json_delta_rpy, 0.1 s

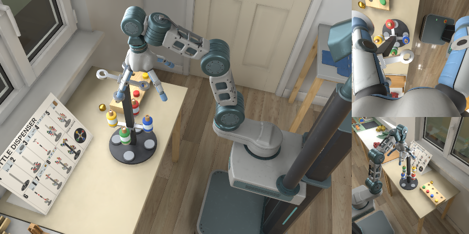R 548 56 441, -9 -1 -100, -80 59 6, 160, tips 0 -119 143, 120 0 140, 0 121 140, -111 0 148. Base. Camera 219 819 1281, 16 -60 -78, -96 -29 2

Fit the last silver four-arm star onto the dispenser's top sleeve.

{"arm": {"position": {"x": 0.1, "y": 0.1, "z": -2.4}, "thumb": {"thumb_x": 0.0, "thumb_y": 2.0, "thumb_z": 1.5}}}
